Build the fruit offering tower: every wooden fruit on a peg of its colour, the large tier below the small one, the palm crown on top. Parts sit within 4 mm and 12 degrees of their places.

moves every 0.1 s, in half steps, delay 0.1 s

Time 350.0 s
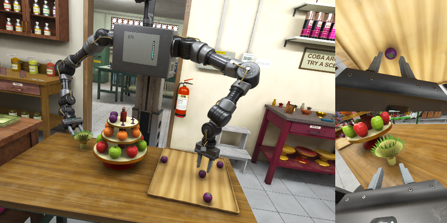C516 R383630514564537433427500431045e328545589 L560631459500600500425500566046e594511475

L502542499
L500526500
hold
hold
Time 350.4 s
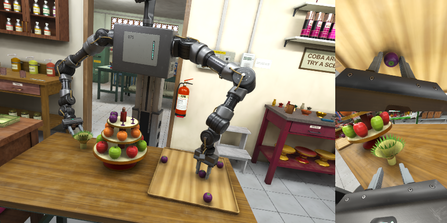C516 R383630514564537433427500431045e328545590 L560640459500600500425500566046e590517474

hold
L500500500500500500460
L500500500500500500460
L500500500500500500460
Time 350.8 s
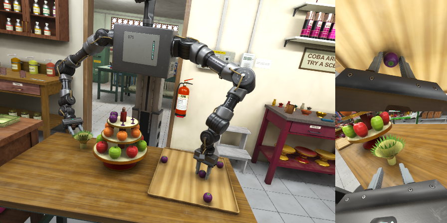C516 R383630514564537433427500431045e328545590 L560640459500600500425500566046e590517474

L500500500500500500460
hold
hold
L497486500
L496462501
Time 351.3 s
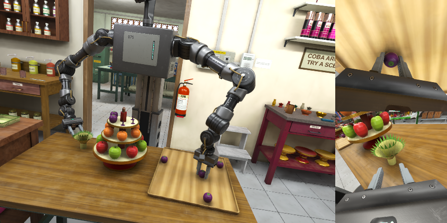C516 R383630514564537433427500431045e328545590 L560640459500600500425500566036e590517474

L480438504
L458424512e509456492
L432420518
L416422521
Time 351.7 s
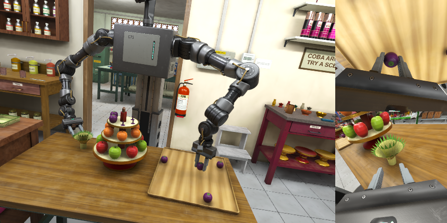C516 R383630514564537433427500431045e328545589 L555628460500600499425500566036e593511474

L406424524
L404428526
L401430525
L401434525
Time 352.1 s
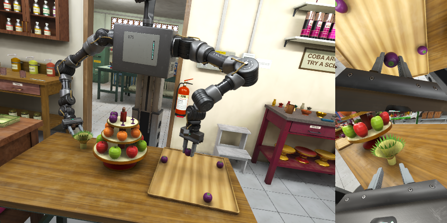C516 R383630514564537433427500431045e328545589 L537613465500600499425500566036e588506468

L398436525e408478431
L401438525
L400436527
L398436528
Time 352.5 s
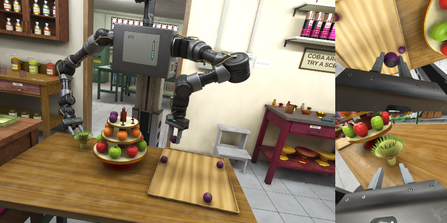C516 R383630514564537433427500431045e328545590 L517600470500600499425500566036e571502455

L397438529
L398438528
L397440529e352440467
L398440528e351422479
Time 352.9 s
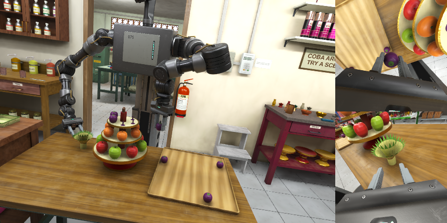C516 R383630514564537433427500431045e328545590 L500589475500600500425500566036e546496445

L397442529e354424494
L398444531e376438505
L396448532e384450514
L394450532e386450523
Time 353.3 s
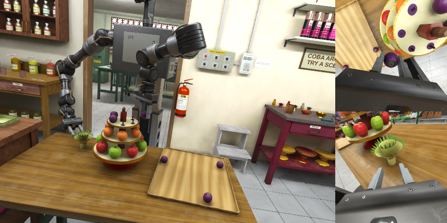C516 R383630514564537433427500431045e328545590 L480578481500600499425501566036e518482443

L394462532e393464528
L395480533
L414504528
L443528516
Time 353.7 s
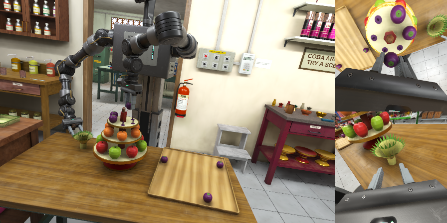C516 R383630514564537433427500431045e328545590 L456570488500600500425501566036e497475448

L475536508
L494524502
hold
hold
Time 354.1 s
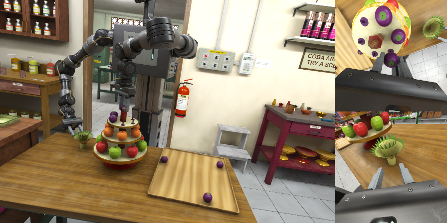C516 R383630514564538433427500431045e328545590 L451576490500600500425500566036e489480451

hold
L500516500
L502534499
L502542499
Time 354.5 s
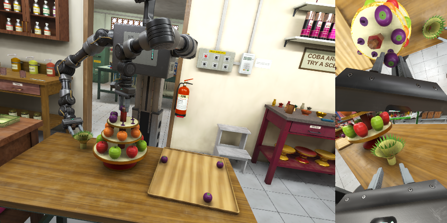C516 R383630514564537433427500431045e328545590 L451577490500600500425500566036e489481450

L500534497
L500520500
hold
hold
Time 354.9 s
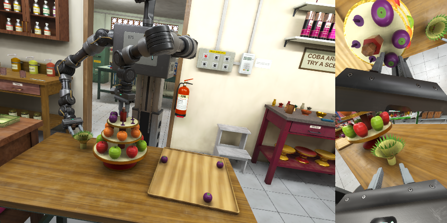C516 R383630514564537433427500431045e328545590 L451583489500600500425500566036e489487450

hold
hold
L500502500500500500510
hold
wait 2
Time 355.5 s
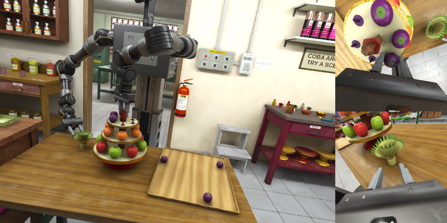C516 R383630514564537433427500431045e328545590 L451583489500600500425500566036e488487450

hold
hold
L500486500
L500464500
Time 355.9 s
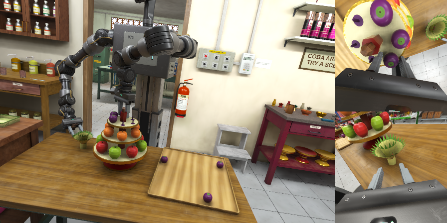C516 R383630514564537433427500431045e328545590 L451583490500600500425500566046e488487450

L512442498500504500500
L530430496502506499500
L555444491502516499500
L579480486500526500500e569476479
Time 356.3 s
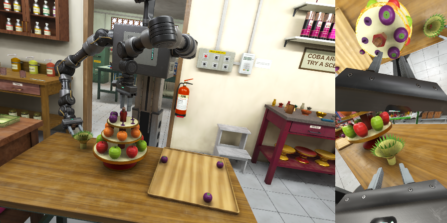C516 R383630514564537433427500431045e328545590 L454572489500600500427500568046e491479450

L594518484500536500500e577510474
L592540485500538500500e574534477
L585552489502540499500e570548481
L577564493502540499500e570564483
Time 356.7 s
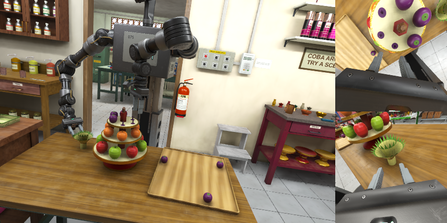C516 R383630514564537433427500431045e328545590 L472575486500600500445500583046e505479445

L571568495500540500500
L571574495500540500500
L567574496500540500500
L564578496500540500500
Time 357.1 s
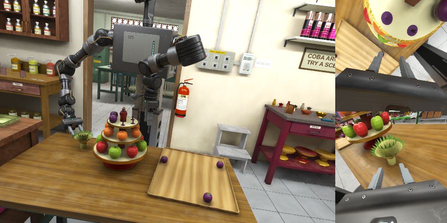C516 R383630514564537433427500431045e328545590 L484587485500600500466500594046e520492443

L563580497500540500500
L560580497500540500500
L558582498498540501500e579564525
L558582498498540501500
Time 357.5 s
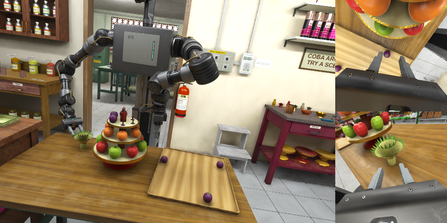C516 R383630514564537433427500431045e328545590 L498605484500600501496499600046e536507445

L556582498498540501500
L551584499500538500500e582562541
L543582498500532500500e573564546
L533574499500520500500
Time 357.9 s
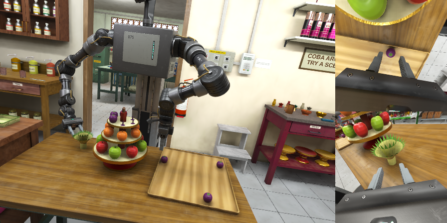C516 R383630514564537433427500431045e328545590 L508621484500600500522500598046e551519452

L520552499498510501500
L507524499498504501500
hold
hold
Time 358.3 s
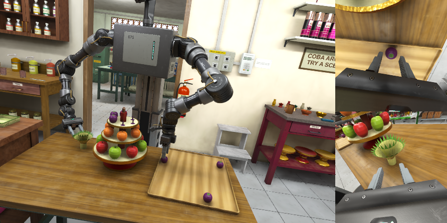C516 R383630514564537433427500431045e328545590 L512630483500600500528500596046e558527457

L500500500
L500500500
L500504500
L498522501
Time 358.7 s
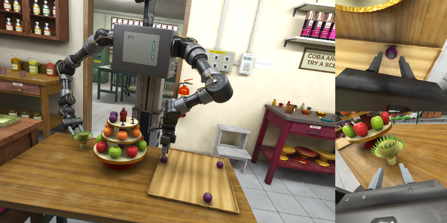C516 R383630514564537433427500431045e328545590 L512630483500600500528500596046e559527457

L500540500
L500548500
L500542500
L500528500
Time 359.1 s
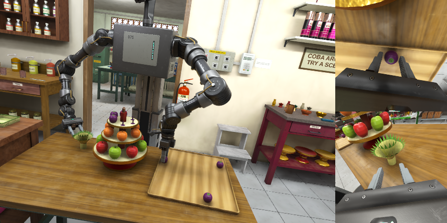C516 R383630514564537433427500431045e328545590 L512638484500600500528500596046e558531459

hold
hold
hold
L500498500500500500460
L500500500500500500460
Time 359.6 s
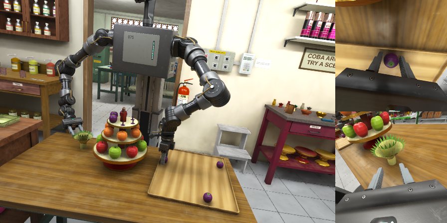C516 R383630514564537433427500431045e328545590 L512640484500600500528500596046e558533460

L500500500500500500460
L500500500500500500490
L500488500500500500490
L500466500500500500490
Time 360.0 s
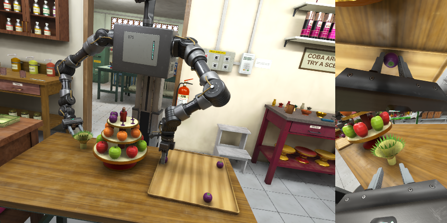C516 R383630514564537433427500431045e328545590 L512640484500600500528500596036e558533460

L492438496
L484416493
L470404486502502499500
L458400481502504499500e449432454
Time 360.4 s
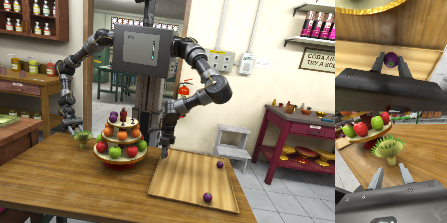C516 R383630514564537433427500431045e328545590 L511632483500600500528501596036e558527457

L447400477e435428453
L443402475500504500500e431426459
L441408474500504500500e432426466
L437410472
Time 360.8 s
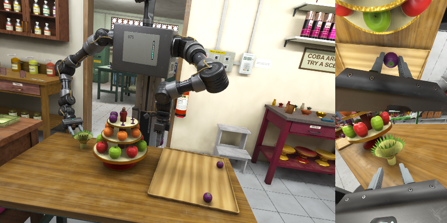C516 R383630514564537433427500431045e328545590 L501610479500600500530500595036e547513449

L433410470502504499500
L433412470
L432414471500504500500e434410487
L427416470e430400494
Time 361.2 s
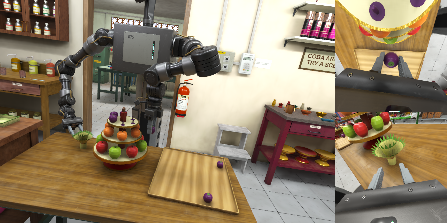C516 R383630514564537433427500431045e328545589 L490594474500600500533500595036e535498444

L423420471500504500500e429406500
L419424469
L413440471500504500500
L409464472
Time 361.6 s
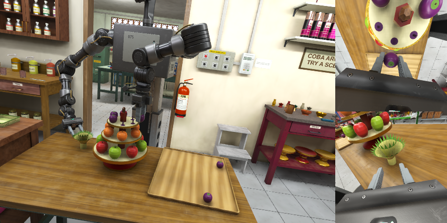C516 R383630514564537433427500431045e328545589 L473576467500600500535500594036e522480443

L420494479
L440520485500502500500
L466528494
L487518497
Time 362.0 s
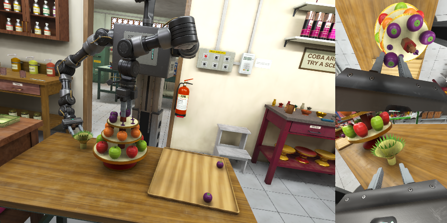C516 R383630514564537433427500431045e328545589 L459573463501600500536499593036e509478444

hold
hold
hold
L500518500
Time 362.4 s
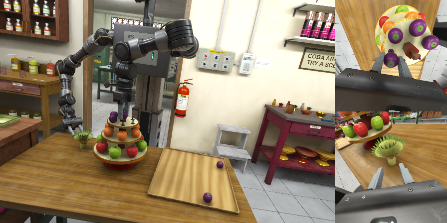C516 R383630514564537433427500431045e328545589 L456576463500600500537500593036e507480445

L500534500
L500542500
L502534499
L501520502
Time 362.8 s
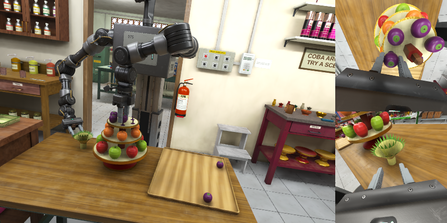C516 R383630514564537433427500431045e328545589 L456581463501600500537500593036e507484445

hold
hold
L500502500500500500510
hold
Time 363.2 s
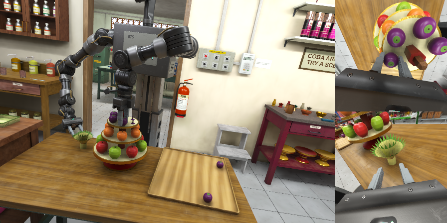C516 R383630514564537433427500431045e328545589 L456583463500600500537500593036e507486445

hold
hold
hold
L500484500
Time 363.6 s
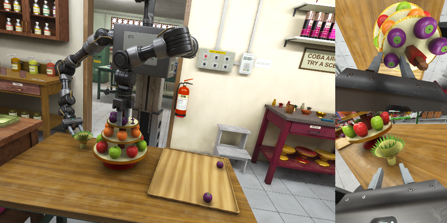C516 R383630514564537433427500431045e328545589 L456584463500600500537500593046e507486445

L500458500
L513434494
L532424486500496500500
L563444473500490500500
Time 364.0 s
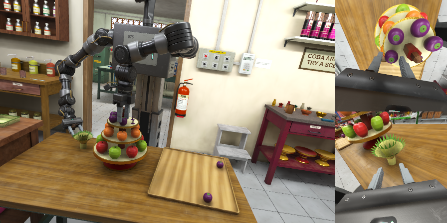C516 R383630514564537433427500431045e328545589 L456579463500600500537500593046e508481444

L587480461500482500500
L605516454500476500500e607504494
L606536452500474500500
L603546455500472500500
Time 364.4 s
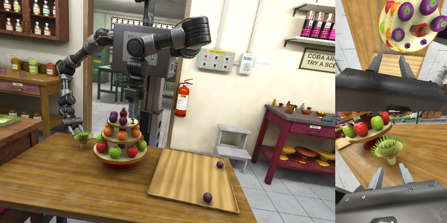C516 R383630514564537433427500431045e328545589 L472571456500600500527500596046e525476443

L602550456500472500500
L599552456500472500500
L600554455500472500500
L600556455500472500500
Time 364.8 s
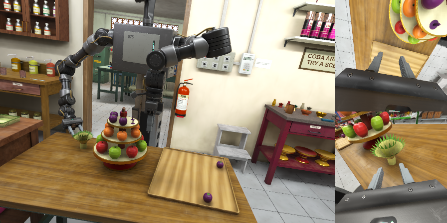C516 R383630514564537433427500431045e328545589 L491580447500600500508500600046e545483445

L600556455500472500500e577530524
L597556457500472500500e567526524
L597556457499470498500
L597558457499470498500
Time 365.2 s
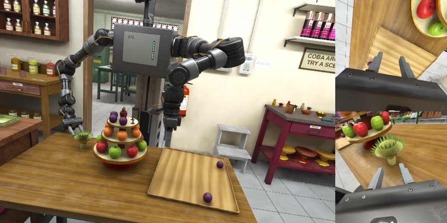C516 R383630514564538433427500431045e328545590 L511591438500600501489499599046e561489449

L598558455500472500500
L596562459500472500500
L595562457498472501500
L592564460497472500500
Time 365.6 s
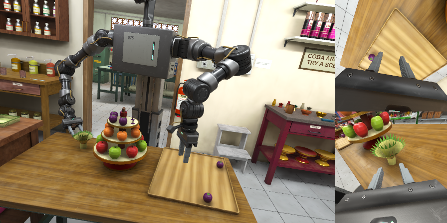C516 R383630514564537433427500431045e327545590 L530603430500600501470499595046e571496454

L592566460497472500500
L586572462500474500500
L581576463500476500500
L565574469500482500500
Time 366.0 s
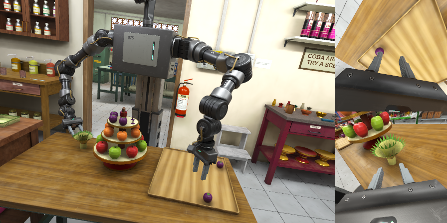C516 R383630514564537433427500431045e327545590 L546614423500600500454500589046e575504458

L544568478497490500500
L522548489497496500500
L507524496
hold
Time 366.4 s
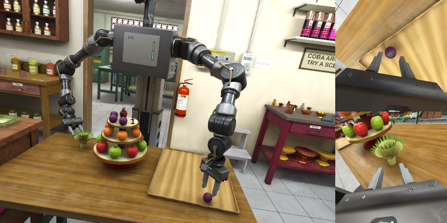C516 R383630514564538433427500431045e327545590 L558629417500600500445500583046e571514458

hold
hold
L500520500
L497542500
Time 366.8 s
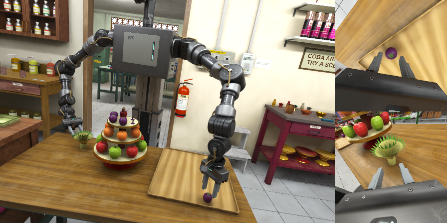C516 R383630514564537433427500431045e327545590 L558630417500600500445500583046e571515458

L498552501
L497544500
L500526500
L500510500
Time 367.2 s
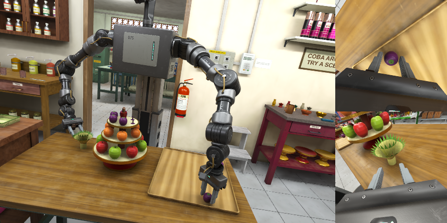C516 R383630514564537433427500431045e327545590 L558639417500600500445500583046e566522458

hold
hold
L500500500500500500460
L500500500500500500460
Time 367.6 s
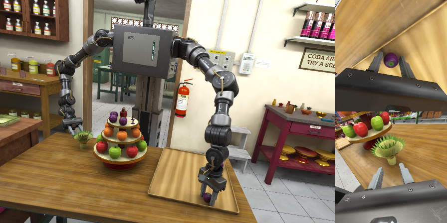C516 R383630514564537433427500431045e327545590 L558640417500600500445500583046e565523458

L500500500500500500460
L500500500500500500490
L498486501500500500490
L497462503500500500490
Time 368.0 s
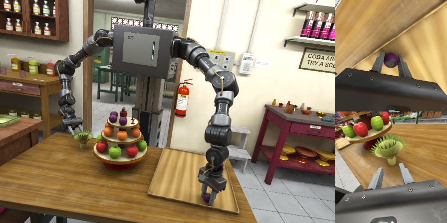C516 R383630514564537433427500431045e327545590 L558640417500600500445500583036e565523458

L483436511e534438497
L463422528e540430498
L442418543
L430422554
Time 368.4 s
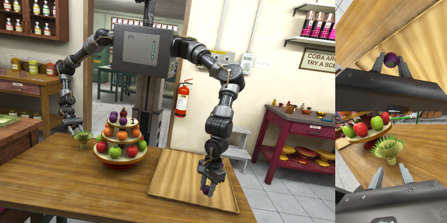C516 R383630514564537433427500431045e328545589 L555630419500600499445501583036e571513458

L421424556
L418428558
L417430559
L417434559
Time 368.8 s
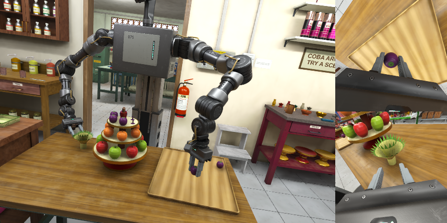C516 R383630514564537433427500431045e328545590 L540615430500600499445501583036e576504458

L415436561
L414436562
L413438565e456474472
L414440562e443468467
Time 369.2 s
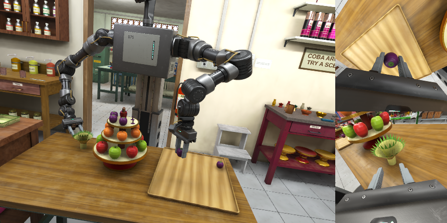C516 R383630514564537433427500431045e328545590 L524601442500600499445501583036e573499455

L414440562
L412438563
L412440563
L412442563e399462467
